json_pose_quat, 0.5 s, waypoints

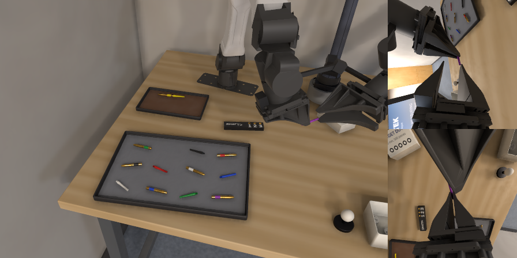R 308 -17 920, -9 35 -93, 81 57 13, 5. L 292 12 938, 73 -52 -45, -39 23 -89, 36. Camera 958 12 1398, -69 -33 -64, -43 90 0
{"right": {"position": [0.308, -0.017, 0.920], "rotation": [0.122, -0.444, -0.877, -0.139], "gripper": 0.005}, "left": {"position": [0.292, 0.012, 0.938], "rotation": [0.232, -0.404, 0.750, -0.470], "gripper": 0.036}}

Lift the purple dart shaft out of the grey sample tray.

{"right": {"position": [0.307, -0.015, 0.920], "rotation": [0.124, -0.447, -0.875, -0.139], "gripper": 0.000}}
